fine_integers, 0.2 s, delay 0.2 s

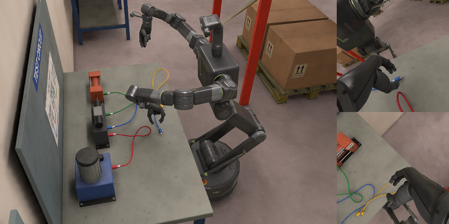R 388 -359 1112, 4 69 -72, 19 -72 -67, 31, tips 15 24 124, 24 70 126, 6 70 125, -10 40 66, -21 39 59. L 422 214 959, -5 21 -98, 99 10 -3, 31, tips 14 -24 125, 23 -70 126, 7 -70 126, -10 -40 66, -22 -39 60. Base. Camera 671 1551 2264, -17 -72 -67, -98 22 1
38810,-35862,111237,-23748,-2057,-1370,3095,1488,2386,12408,2366,7006,12568,615,6957,12534,-959,4018,6588,-2133,3892,5931,42249,21357,95867,-19916,-21933,-1813,3091,1446,-2406,12460,2312,-7005,12585,655,-6990,12575,-976,-4040,6590,-2155,-3925,5974,0,0,0

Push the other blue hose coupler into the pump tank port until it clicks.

38651,-35681,111341,-23778,-2067,-1372,3098,1500,2319,12414,2318,6991,12566,546,6935,12535,-960,4018,6593,-2093,3900,5892,42145,21546,95916,-19922,-21956,-1793,3093,1452,-2345,12459,2279,-6970,12582,658,-6997,12573,-979,-4055,6594,-2136,-3923,5978,-2021,-4927,-13
